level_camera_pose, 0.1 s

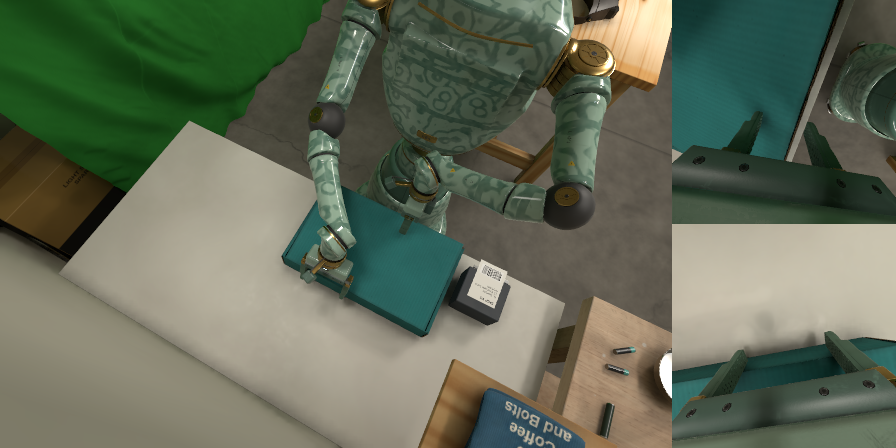R -14 1015 257, -16 94 -29, -89 -1 45, 108. L 221 980 428, -11 97 -21, 44 24 87, 59. Base. Camera 1864, 2 92 39, 100 -2 0
R496754314484594471411499545108 L555745357489597479544524587059 B500500500

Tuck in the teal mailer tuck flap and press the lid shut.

L556747357490597480544522587058
